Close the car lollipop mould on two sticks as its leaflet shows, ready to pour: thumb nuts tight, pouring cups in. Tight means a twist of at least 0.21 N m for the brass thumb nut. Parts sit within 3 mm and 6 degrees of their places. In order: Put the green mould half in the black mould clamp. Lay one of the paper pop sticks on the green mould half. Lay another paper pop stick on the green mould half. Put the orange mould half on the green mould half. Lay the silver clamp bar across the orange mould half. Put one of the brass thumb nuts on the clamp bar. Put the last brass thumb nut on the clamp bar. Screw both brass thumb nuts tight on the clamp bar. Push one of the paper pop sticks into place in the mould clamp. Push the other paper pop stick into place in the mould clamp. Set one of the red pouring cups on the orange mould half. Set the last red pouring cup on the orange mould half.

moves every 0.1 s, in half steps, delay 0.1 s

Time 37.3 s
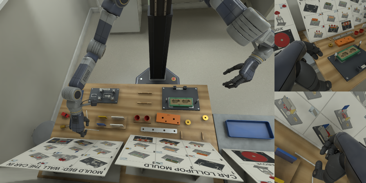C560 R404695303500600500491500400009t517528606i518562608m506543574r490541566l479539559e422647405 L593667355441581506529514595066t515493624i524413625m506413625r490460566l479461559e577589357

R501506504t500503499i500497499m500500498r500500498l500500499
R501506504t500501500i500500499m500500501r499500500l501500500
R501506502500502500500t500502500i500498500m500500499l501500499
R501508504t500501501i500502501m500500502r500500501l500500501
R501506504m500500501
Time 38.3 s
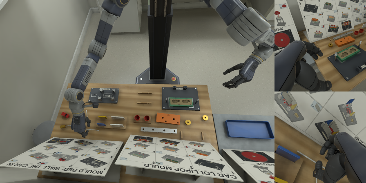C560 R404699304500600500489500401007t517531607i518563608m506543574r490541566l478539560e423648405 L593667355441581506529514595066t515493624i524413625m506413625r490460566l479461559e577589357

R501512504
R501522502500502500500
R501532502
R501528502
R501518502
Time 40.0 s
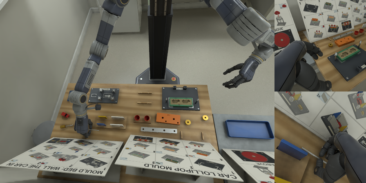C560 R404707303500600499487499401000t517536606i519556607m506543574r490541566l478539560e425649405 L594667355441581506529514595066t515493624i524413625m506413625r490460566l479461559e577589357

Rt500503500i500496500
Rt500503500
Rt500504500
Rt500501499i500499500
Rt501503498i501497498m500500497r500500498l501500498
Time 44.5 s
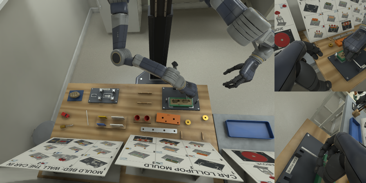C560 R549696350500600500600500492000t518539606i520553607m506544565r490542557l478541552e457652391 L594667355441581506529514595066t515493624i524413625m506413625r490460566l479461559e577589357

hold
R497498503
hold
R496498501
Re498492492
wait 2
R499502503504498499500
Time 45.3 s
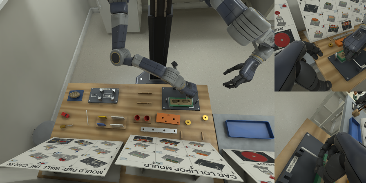C560 R548696350500600500600500492000t518539606i520553607m506544565r490542557l478541552e456651390 L594667355441581506529514595066t515493624i524413625m506413625r490460566l479461559e577588357

R498506501506496500500
R499508498508494499500
R499510498510492499500
R499508498510494499500
R499504498508496498500
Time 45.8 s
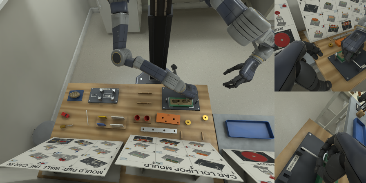C560 R548698350501600508600499497000t518539606i520553608m506544565r490542557l478541552e459649388 L594667355441581506529514595066t515493624i524413625m506413625r490460566l479461559e577589357

R498502501
R499502503
R497506503
R497508503
R499508503
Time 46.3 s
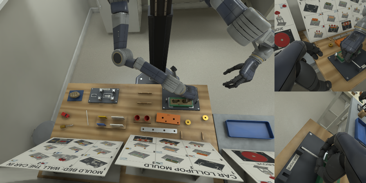C560 R548700350501600510600499498000t518539606i520553608m506544565r490542557l478541552e460649388 L594667355441581506529514595066t515493624i524413625m506413625r490460566l479461559e577588357

R499506503
hold
R497500505
hold
R499500503
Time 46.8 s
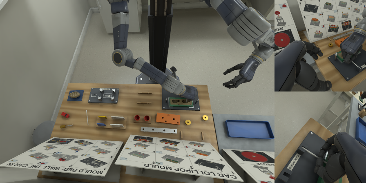C560 R548701350502600510600499498000t518539606i520553607m506544565r490542557l478541552e460650389 L594667355441581506529514595066t515493624i524413625m506413625r490460566l479461559e577588357

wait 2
Rt500502499i500498499
Rt500501500i500499500
Rt500498500i500502500
Rt500497500i500503500
Rt500495500i500505500
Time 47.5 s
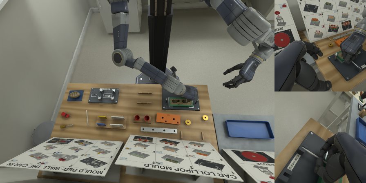C560 R548701350501600510600499498000t518538606i520553607m506544565r490542557l478541552e460649389 L594667355441581506529514595066t515493624i524413625m506413625r490460566l479461559e577589357

R499498503t500493501i499508500m500499503r500500502l500499502
Rt500496500m500499505r500499504l500500503
Rm500500506l501498505
Ri499502500m500500506r501497504l500500503
Rr500498503l500500502
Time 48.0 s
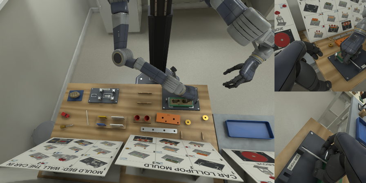C560 R549701350501600510600499498006t518532606i519562608m506544571r490541561l478540556e460649389 L594667355441581506529514595066t515493624i524413625m506413625r490460566l479461559e577588357

Rr500499503l500500502
Rm500500501
R499488503
R499470503r500501501l501500501
R496446501r500501501
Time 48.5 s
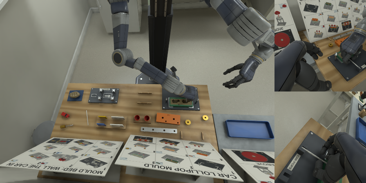C560 R549699350502600510600499498006t518532606i518563608m506543574r490539565l478540558e459649388 L594667355441581506529514595066t515493624i524413625m506413625r490460566l479461559e577588357

R496420501r500501501l500499501
R474416498501512502500l500499501
R434434492501534502500e444506514
R403462488502550499500
R387484484502558499500
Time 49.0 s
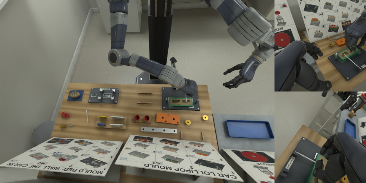C560 R542682349502600509599499486006t518532606i518563608m506543574r490540566l478539560e453648388 L594667355441580506529514595066t515493624i524413625m506413625r490460566l479461559e577589357

R381498482500562500500
R381502482500562500500
R382502482501562502500
R382502482501564502500e489530575
R382502482501564502500
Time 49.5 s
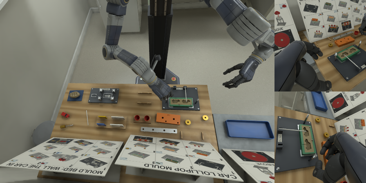C560 R507680343508599506571498429006t518532606i518563608m506543574r490540566l478539560e440661415 L594667355441581506529514595066t515493624i524413625m506413625r490460566l479461559e577589357

R382502482501562502500
R382502482501562502500
R382502482501562502500
R382502482503562501500
R381502482503562503500
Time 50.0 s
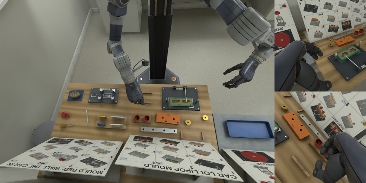C560 R475680337511599501518499402006t518532606i518563608m506543574r490540566l478539560e444666428 L594667355441581506529514595066t515493624i524413625m506413625r490460566l479461559e577589357

R382502482504564505500e489496499
R382502482504564505500e482492489
R382500482502562506500e479490480
R384500481502562506500
R386500481504562505500
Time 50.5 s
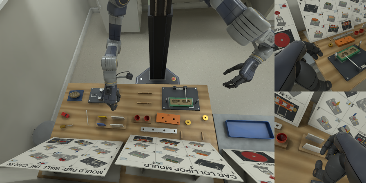C560 R443680331507600498459501409006t518532606i518563608m506543574r490540566l478539560e439664425 L594667355441581506529514595066t515493624i524413625m506413625r490460566l479461559e577589357

R386500481504562505500
R384500481504562505500
R384500481504562505500e465468451
R389502482501562504500e464462449
R393512482501558504500
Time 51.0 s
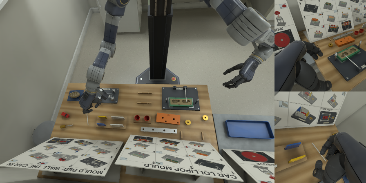C560 R410680325503600499415502448006t518532606i518563608m506543574r490540566l478539560e431656412 L594667355441581506529514595066t515493624i524413625m506413625r490460566l479461559e577588357

R418534487501544504500
R458560493501524504500
R485566499501510502500
R499554503
R503532503
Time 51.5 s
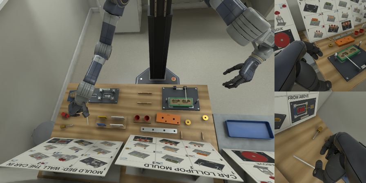C560 R395693323501600500403501475006t518532606i518563608m506543574r490540566l478539560e431654408 L593667355441581506529514595066t515493624i524413625m506413625r490460566l479461559e577589357

R503514503
hold
hold
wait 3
R503498501
hold
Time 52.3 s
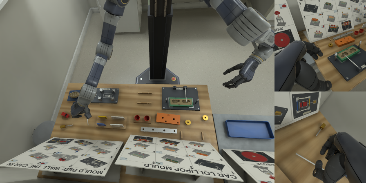C560 R396696323500600500403500474006t518532606i518563608m506543574r490540566l478539560e431655408 L594667355441581506529514595066t515493624i524413625m506413625r490460566l479461559e577589357

hold
hold
R501514502
R501532502
R501542502
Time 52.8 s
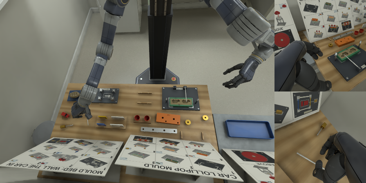C560 R396700323501600500403501474006t518532606i518563608m506543574r490540566l478539560e432655408 L594667355441581506529514595066t515493624i524413625m506413625r490460566l479461559e577589357

R501542502
R501532502
R501520502
R501508502
R501502504
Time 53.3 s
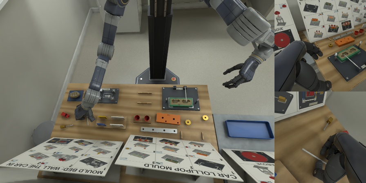C560 R396707323500600500403500474006t518532606i518563607m506543574r490540566l478539560e433656409 L594667355441581506529514595066t515493624i524413625m506413625r490460566l479461559e577588357

Ri500500501
hold
R501502504500500500500t499504500i500497501
Ri500496500
Rt500504500i501495500
Ri500496500
Ri500496501
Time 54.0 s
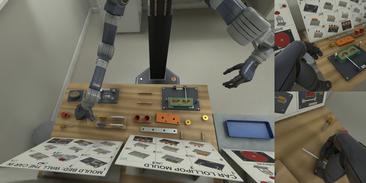C560 R396707323500600499403500474000t517536606i519559607m506543574r490540566l478539560e433656409 L594667355441581506529514595066t515493624i524413625m506413625r490460566l479461559e577589357

Rt500501500i500496501
Rt500502500i501496500
Rt500502500i501495500
Rt500503500
Rt500503500
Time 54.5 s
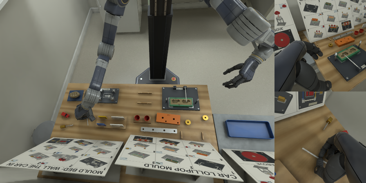C560 R396707323500600499403500474000t518538606i519553607m506543574r490540566l478539560e433656409 L594667355441581506529514595066t515493624i524413625m506413625r490460566l479461559e577589357

Rt500500499i499500500
Rt500502498i500497498m500500498r500500498l501500498
R501502502m500500497r500500497
R501492502t500503499m500500497r500500497l501500497
R501480502t500503498m500500497r500500497
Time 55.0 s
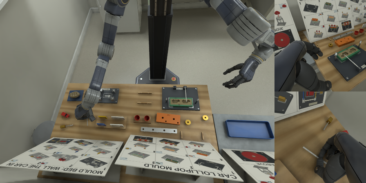C560 R396707323500600500403500474000t518538606i519553607m506543572r490540564l479539558e433656409 L594667355441581506529514595066t515493624i524413625m506413625r490460566l479461559e577589357

R501464502m500500497r500500497l500500497
R501450502t500504498m500500497r500500497e486492496
R499428503m500500497r500500497l500501498
R503410503500496500500
R528410508500484500500m500500497r500501498l500501498
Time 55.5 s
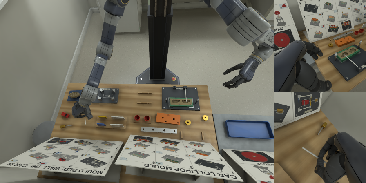C560 R396696323500600500403500474000t518538606i519553607m507544567r490540560l479539554e431655409 L594667355441581506529514595066t515493624i524413625m506413625r490460566l479461559e577589357

R556426515500468500500
R583458521500452500500
R600486524502440499500m500501499r500502499l500501499e519528546
R609500523502436499500e523528549
R609502523500436500500e526526546
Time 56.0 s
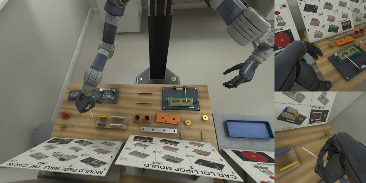C560 R413680327500600500418500442000t518539606i519553607m507544564r490541558l478541552e433659416 L594667355441581506529514595066t515493624i524413625m506413625r490460566l479461559e577589357

R609500525500436500500
R609500525500436500500
R609500525500436500500
R609500523502436499500
R609500523501436497500
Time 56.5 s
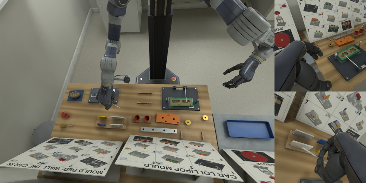C560 R447680334499600500472499404000t518539606i519553607m507545564r490542557l478541552e442665428 L594667355441581506529514595066t515493624i524413625m506413625r490460566l479461559e577589357

R607500526499436498500e505502509
R607500526500436500500
R607500524500436500500
R607500524499436498500
R607500524501436497500
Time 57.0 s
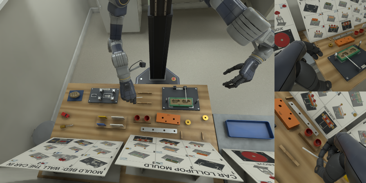C560 R477680340499600499533500406000t518539606i519553607m507545564r490542557l478541552e442665427 L594667355441581506529514595066t515493624i524413625m506413625r490460566l479461559e577589357

R607500524502436499500
R607498524500436500500e477476442
R607498526499436498500e482472432
R607500526499436498500
R607500524501436497500
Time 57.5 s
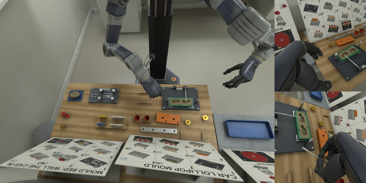C560 R504680346499600500578500438000t518539606i519553607m507545564r490542557l478541552e438661415 L594667355441581506529514595066t515493624i524413625m506413625r490460566l479461559e577589357

R606502522502438499500
R595518519500446500500
R579536516499454498500
R545552510499474498500
R514560504499492498500
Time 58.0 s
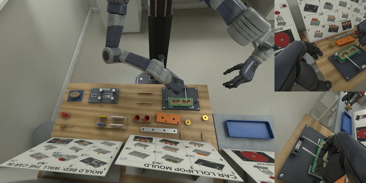C560 R533686352499600500600501491000t518539606i519553607m507545564r490542557l478541552e446653395 L594667355441581506529514595066t515493624i524413625m506413625r490460566l479461559e577589357

R498550501
R496534501
R496516501
hold
hold
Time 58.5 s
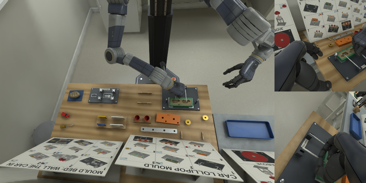C560 R533696352500600500600500492000t518539606i519553607m507545564r490542557l478541552e447655398 L594667355441581506529514595066t515493624i524413625m506413625r490460566l479461559e577589357

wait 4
Rt500503499i501496498
hold
R496500501
hold
hold
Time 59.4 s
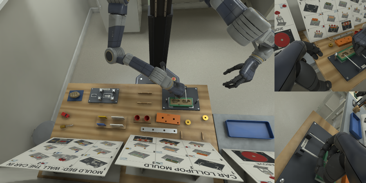C560 R533696351500600500600500492000t518539606i519552608m507545564r490542557l478541552e447655398 L594667355441581506529514595066t515493624i524413625m506413625r490460566l479461559e577589357

R499500503504498499500
R500504500510496499500
R499508498514494498500
R499508498516492497500
R500506500514494498500
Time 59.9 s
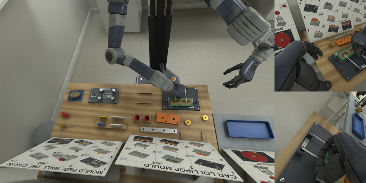C560 R533697351501600506600500495000t518539606i519552608m507545564r490542557l478541552e448654396 L594667355441581506529514595066t515493624i524413625m506413625r490460566l479461559e577589357

R498504501510496499500
R499502503
R499502503
R499506503e498494494
R497508503
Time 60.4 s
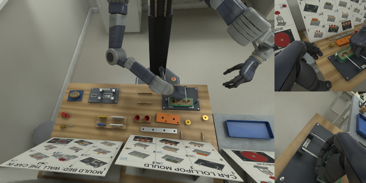C560 R533699351501599514600499498000t518539606i519552608m507545564r490542557l478541552e450652393 L594667355441581506529514595066t515493624i524413625m506413625r490460566l479461559e577588357

R496506501
R499506503
hold
R499500504
hold
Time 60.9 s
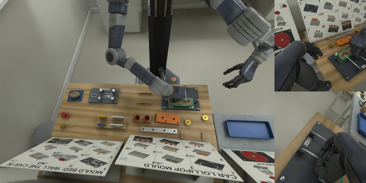C560 R533701351501599514600499498000t518539606i519552608m507545564r490542557l478541552e449652394 L594667355441581506529514595066t515493624i524413625m506413625r490460566l479461559e577589357

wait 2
Rt500501500i500498499
Rt500499500i500499500
Rt500498500i500502500
Rt500497500i500503500
Rt500496500i500505500
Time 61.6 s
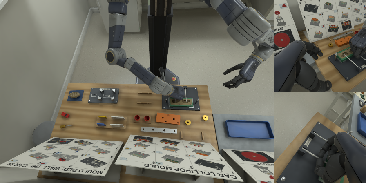C560 R533701352501599514600499498000t518538606i519553608m507545564r490542557l478541552e449652394 L594667355441581506529514595066t515493624i524413625m506413625r490460566l479461559e577589357

Rt500494500i499508500m500499504r500498502l500499502
Rt500496500i499507500m500500506r500499504l500500503
Rm500500506l501498505
Ri499502500m500500506r500500502l500500503
Rr500500502l500500502
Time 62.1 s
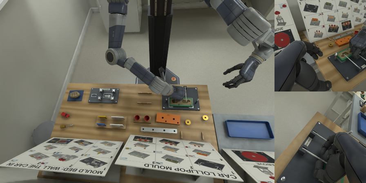C560 R533701352501599514600499498006t518532606i518562608m507544569r490541560l478540555e449652394 L594667355441581506529514595066t515493624i524413625m506413625r490460566l479461559e577588357

Rl500500502
Rr500500502
R499488503m499500501r500500502
R499472503l500500501
R496448501m500500501r499500502
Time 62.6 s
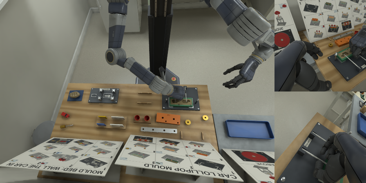C560 R533698352501599514600499498007t518532606i518563608m506544574r490541564l478540558e449652393 L594667355441581506529514595066t515493624i524413625m506413625r490460566l479461559e577588357

R496422501502500499500
R475414502505508496500l501499501
R439426501508522493500r500499501
R406448502513536489500e443520550
R387468501517542488500
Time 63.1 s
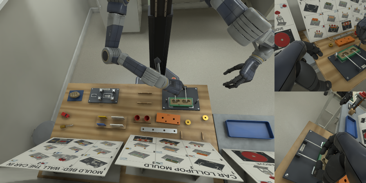C560 R522679351509598519598495482007t518532606i518563608m506544574r490540566l479539560e440652397 L594667355441581506529514595066t515493624i524413625m506413625r490460566l479461559e577589357

R380480501517544488500
R380482500517544486500
R380482500518544486500
R380484501519544487500
R380484501519546487500e491512556
